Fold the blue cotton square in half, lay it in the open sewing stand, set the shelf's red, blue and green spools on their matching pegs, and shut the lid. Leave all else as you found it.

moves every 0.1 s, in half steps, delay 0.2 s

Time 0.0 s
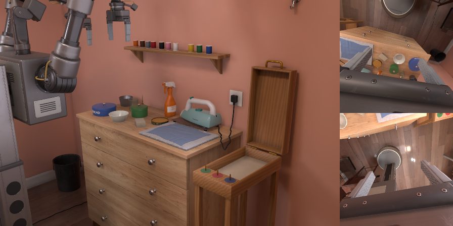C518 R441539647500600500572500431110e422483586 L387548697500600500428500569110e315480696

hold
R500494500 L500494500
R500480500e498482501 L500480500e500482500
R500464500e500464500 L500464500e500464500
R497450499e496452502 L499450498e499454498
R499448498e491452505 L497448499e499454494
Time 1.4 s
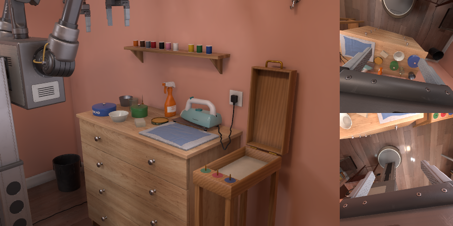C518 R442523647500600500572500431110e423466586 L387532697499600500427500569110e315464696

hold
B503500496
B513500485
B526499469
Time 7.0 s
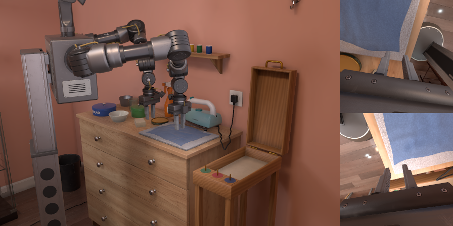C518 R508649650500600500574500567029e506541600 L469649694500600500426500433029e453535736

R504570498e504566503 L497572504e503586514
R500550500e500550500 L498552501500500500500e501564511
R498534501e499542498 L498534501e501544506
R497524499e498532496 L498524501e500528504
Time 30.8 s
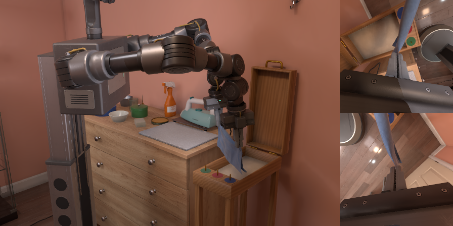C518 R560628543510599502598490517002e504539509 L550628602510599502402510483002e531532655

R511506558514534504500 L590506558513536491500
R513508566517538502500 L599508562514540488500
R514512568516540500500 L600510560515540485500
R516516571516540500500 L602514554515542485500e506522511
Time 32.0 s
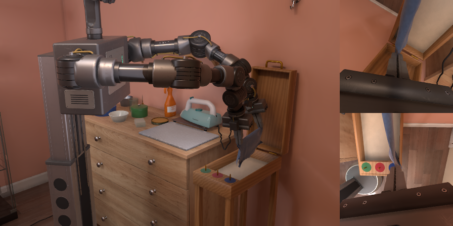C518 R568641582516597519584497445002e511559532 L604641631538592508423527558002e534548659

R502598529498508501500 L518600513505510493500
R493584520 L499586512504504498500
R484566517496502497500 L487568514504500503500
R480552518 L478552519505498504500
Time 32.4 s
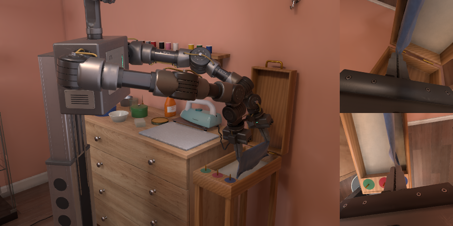C518 R570661592516597519577499436002e509573549 L612660635544590507433527569002e532567654

R474546523498500496500 L474548523505496504500
R473544526498500496500 L472546529506496506500
R472542529 L470544529506496506500
R470542529497500499500e488522520 L470542529506498506500
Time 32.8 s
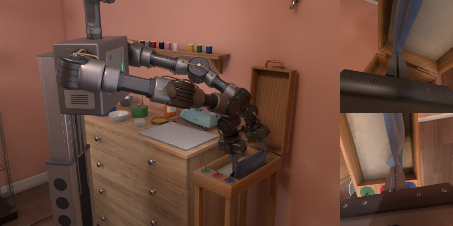C518 R566673596518597517576497435002e506581554 L609672639542590510432524569002e531576652

R470540529496502497500e488520520 L470542529506498506500
R470540529 L469540528506498506500
R471540527498500496500 L469540528506496506500
R473536526 L475534525505496504500e493528513
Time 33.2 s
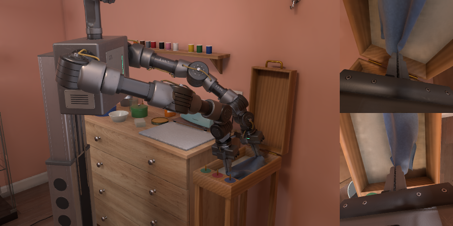C518 R560681602520597515576495435002e504586557 L603682645537592514429518568002e530581654

R479528520499500498520 L479528520502498504520e496524514
R488516511 L489516513
L496506505501500502500
hold
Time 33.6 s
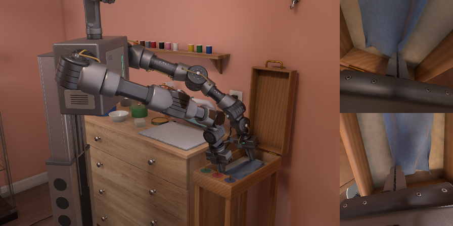C518 R555689607521597514576493435002e501591561 L598689650534592518427514567002e528586657

hold
R500500500
R497500504 L498498501
R487500514 L487498514
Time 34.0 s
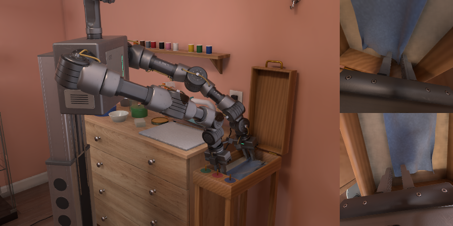C518 R555690608521597514576493435022e501592561 L597690651533593518427513567022e528587656

R476494522 L476494522
R471474518 L468476517
R474448507 L468450504e519440560
R480426493 L470428491
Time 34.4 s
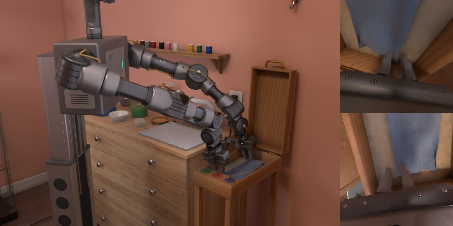C518 R552689610521597514576493435022e501592561 L595689653533593518427513567022e530584661

R483416484e527446449 L472416481
R487428484 L479430482
R490448490 L484450488
R495474496 L492476493
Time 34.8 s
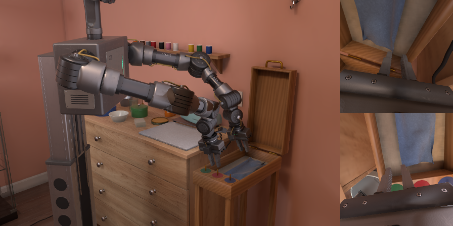C518 R548676610522597514575492435022e506584551 L589676652534592518427513567022e533570671

hold
hold
hold
L498498501
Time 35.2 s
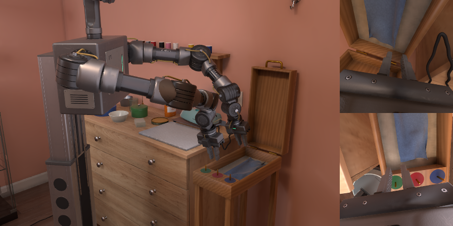C518 R546669608521597514575493435022e507580547 L586670650533593518427513567022e534564673

L498498501
hold
R498492496 L498488496
R497482490 L490464490
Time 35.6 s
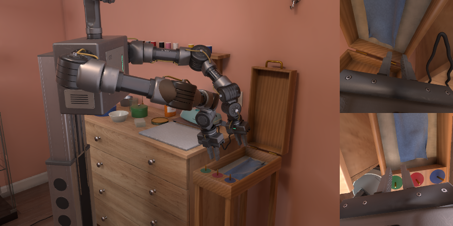C518 R546669608521597514576493435022e507580547 L586670650533593518427513567022e534564673

R488466470502498499500 L482430480496500502500
R475454441504494498500 L476398472494498506500
R462450409504490498500 L476382468491496512500
R452456390505488497500e490470358 L478386471488494516500
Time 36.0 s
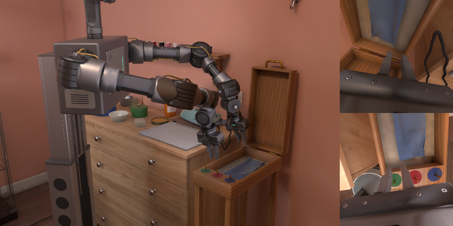C518 R546666606521597514576493435022e508578543 L585663648533593517427513567022e534559674

R445466377505486497500 L482402480486490517527
R443474372506486499500 L484414488484488517500
R444478371506488499540 L486422496483488518500
R444482371504490500540e431486360 L485430501483486518500
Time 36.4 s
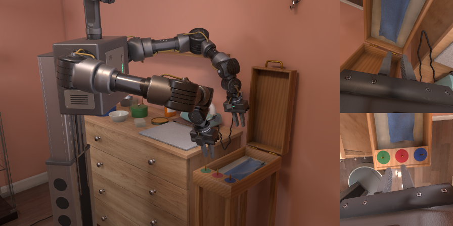C518 R537657585523596519581493441022e506572516 L580640643524596511423512563022e533543679

R443484369504490500540e419478362 L484434504483484516500
R445484368504492503540 L481434510483482514500
R446484370502496504540 L476436515483478514500
R450478368502500504540 L474434523483476514500
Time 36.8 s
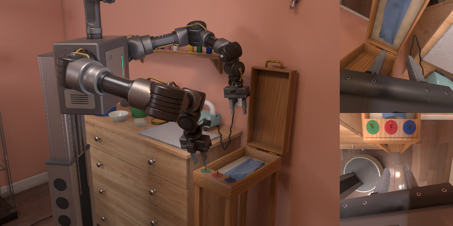C518 R525652558522594524585494447038e492569485 L578625643512599501416510554049e531535685

R451476367502504504540 L467430527483472511500
R455472365500508504528 L461424532484468509500e464460572
R456468367498510505500 L454416534483466507500e453452577
R460462370497512506500 L449412536484464504500e447454579
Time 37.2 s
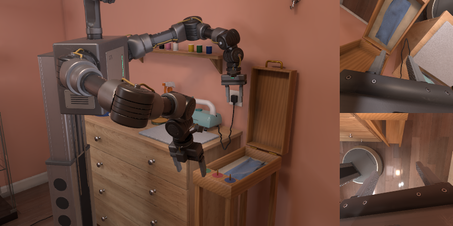C518 R515648531520594526585496448096e471565463 L572612647504599490408508537049e526529696

R462462379497512506500 L452414533486466503500e444452569
R467466395498510505500 L461420525487472505500e450458554
R473474417 L472436515488480504500e464472538
R482482441499502503500 L483456507492488502500
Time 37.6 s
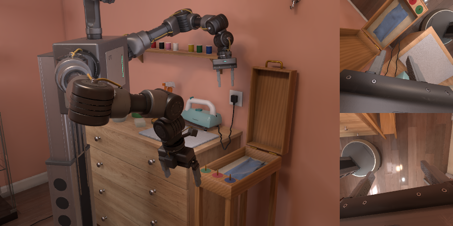C518 R506641504519595523581499441110e448558451 L562594654505598480401508512049e516519712

R491490466 L492476502496494502500
R497498486
R500500496 L501498502
hold
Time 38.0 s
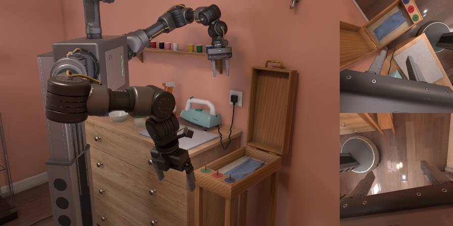C518 R502637491517596523580500440110e438556448 L558584656506597475400507502049e510515718

hold
B500500501
B494500509
B483500524
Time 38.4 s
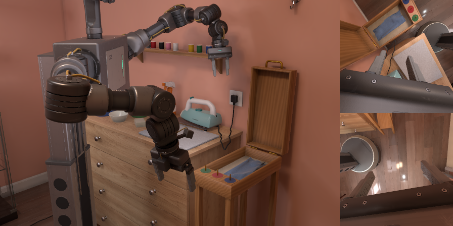C518 R502637491517596523580500439110e438556447 L558584656506597475400506501049e510515718

R496498502 L495498503 B471499545
R492494506 B462497566
R494492510 L488494511 B456496577
L494498510497498499500 B452495579
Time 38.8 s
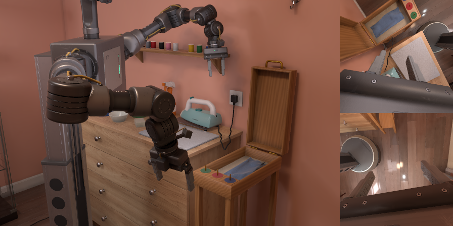C518 R501638495516596524582501443110e438556450 L550584662506597476400506497049e498515723

B452495576
L502500495500500500500 B456495568
B464496556
B474497539
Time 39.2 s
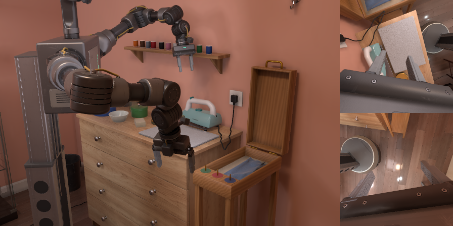C518 R502636521511596526592500461110e451556462 L514584695512596476403506475049e451515741

R505504497 L507502496 B485497521
R505504497 B496498510
L512504496 B505498512
B512498525
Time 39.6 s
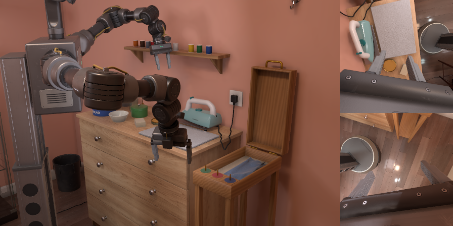C518 R499636534508596527596499474110e457556470 L489583708516596478407507464049e422516747

R504502503 L504502503 B518498542
B523499556
L498502510 B526499567
R501498506 L499502507 B528500574
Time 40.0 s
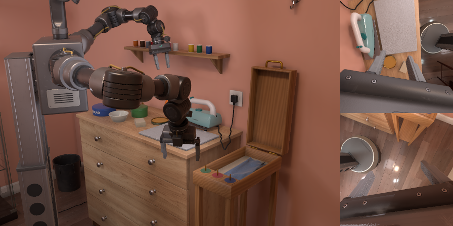C518 R509637543506596528598500480110e470556477 L488583716517597480410507457049e417515751

B529500578
R500500500 L497500499 B529500577
B528500575
B525500569
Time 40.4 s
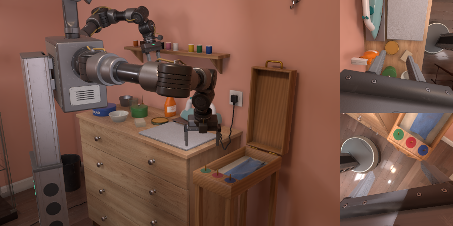C518 R531637576500596528600500500110e506556502 L475584741520596483420506440049e399515761

B521500559
L499498498 B515500546
R497498495 B509499530
hold
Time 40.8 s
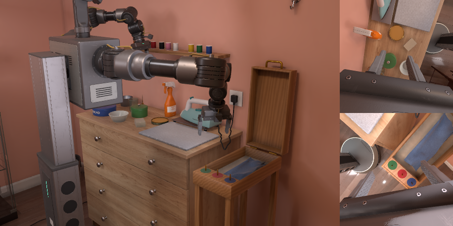C518 R544637608495596528598500518110e533556531 L460584761523596487432506427049e381516766

R497498490 L501496493
hold
hold
L501502502
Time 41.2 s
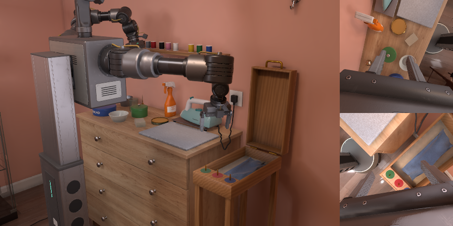C518 R546637617493596527597500524110e539556540 L453584765524596488436506423049e375516767

hold
hold
hold
hold
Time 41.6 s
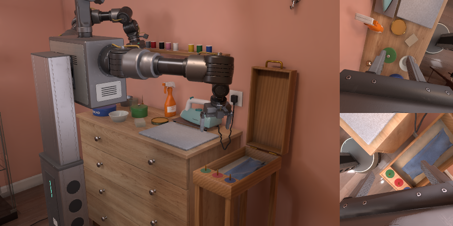C518 R546637617493596528597500523110e539556539 L454584765524596488436506423049e376515767

hold
L502484517495496496500 B500500500
L504464532490492490500
L502434546481488481500
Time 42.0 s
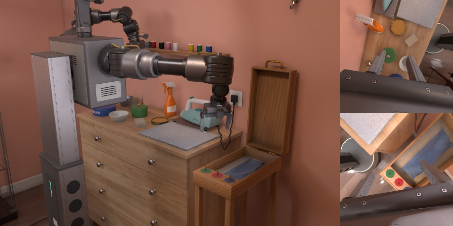C518 R546637616494596528597500523110e539556539 L454584764524596488436506424049e376515767

L500410555475486475500
L493394563472484469500e461480491
L487390568474482469500e462476489
L479398579477476469500
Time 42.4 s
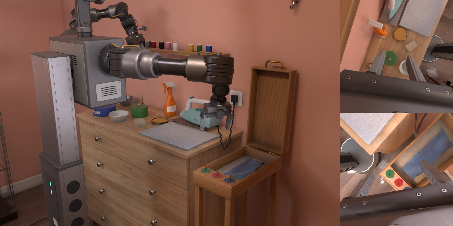C518 R546637616494596528597500523110e539556539 L455571773536591479443504418049e370515767

L478412591481470474500
L491446607491460482500
L512478611495456491500
L539508590499466498500
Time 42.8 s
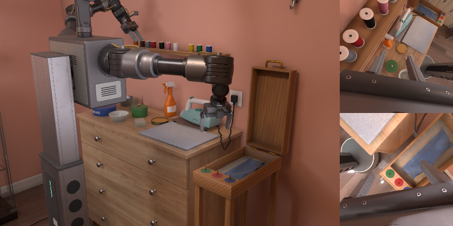C518 R546637616494596528597500523110e539556539 L451550789558577473457500410049e364512765

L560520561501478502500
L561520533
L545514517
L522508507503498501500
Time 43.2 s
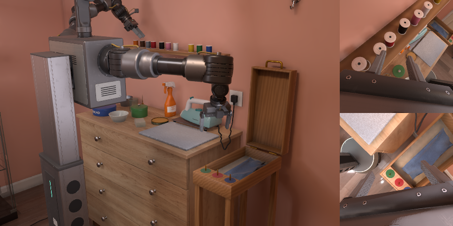C518 R546637617494596528597500523110e539556539 L457549808566574486480499402049e374512765

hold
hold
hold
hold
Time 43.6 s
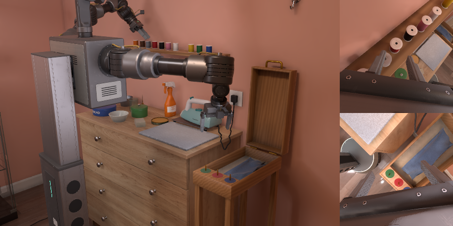C518 R546637616493596528597500523110e539556539 L463551810566574488482500402049e381513765

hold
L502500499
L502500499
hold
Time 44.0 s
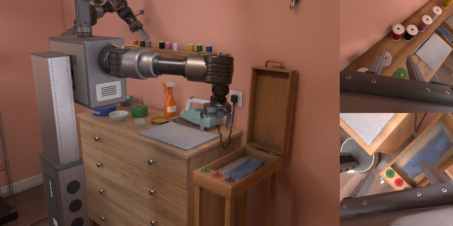C518 R546637616494596528597500523110e539556539 L463551810566574488482500402049e381513765

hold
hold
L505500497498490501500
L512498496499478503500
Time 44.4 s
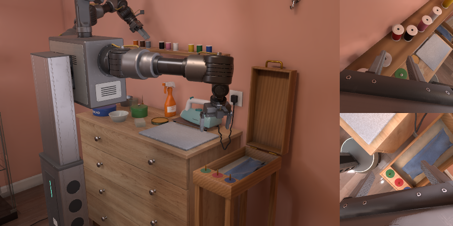C518 R546637616494596528597500523110e539556539 L463551810566574488482500402049e381513765

L515492494501464506500
L517488493503454510500
L518484488502446512500
L518484483500444513500
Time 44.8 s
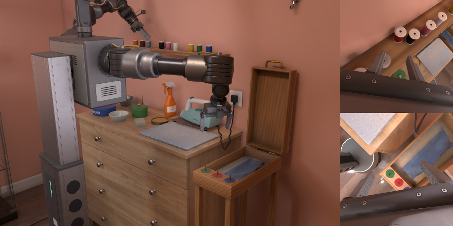C518 R546637616494596528597500523110e539556539 L465551810565576497496500400049e378514766

L517486477499442512500
L515488474498442510500e526458472
L513492470498442505500e529450466
L514494467498442501500e532450462
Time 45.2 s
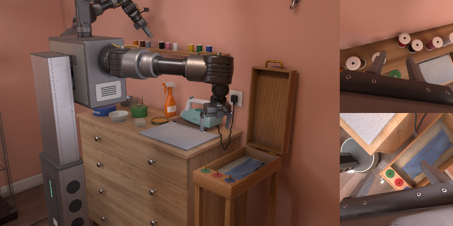C518 R546637616494596528597500523110e539556539 L469548806554581522535502406049e380510764

L518502465500442496500e541462467
L524506469503444494500e549466465
L534514486505454493500e558482469
L541518505505464493500e563498478
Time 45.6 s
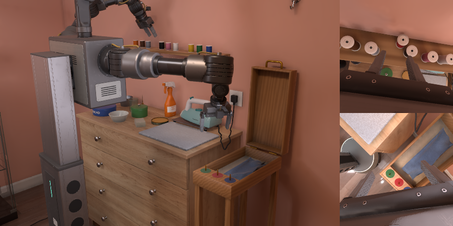C518 R546637616494596528597500523110e539556539 L472547800540582541570502428049e386500757

L535520520503478494500e553510489
L527514524503490496500
L512506518
hold
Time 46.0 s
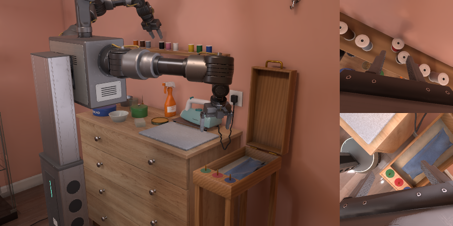C518 R546637616494596528597500523110e539556539 L480550799532579553586500449049e398499752

L499498498500500500500
hold
hold
L505510509500500500492
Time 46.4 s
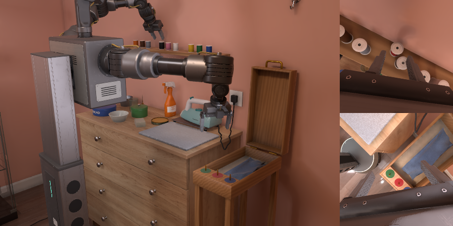C518 R546637616494596528597500523110e539556539 L481551802531578554587500450049e400500752

L509520516
L509526520
L510526519
L509526518
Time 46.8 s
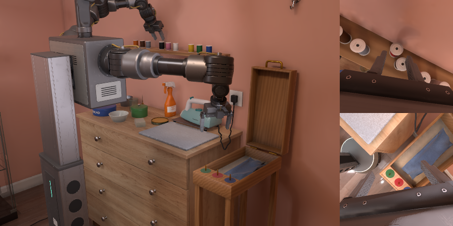C518 R546637616494596528597500523110e539556539 L482553803531578554587500450041e401501752

L509536518
L509544520
L511534524
L505514513
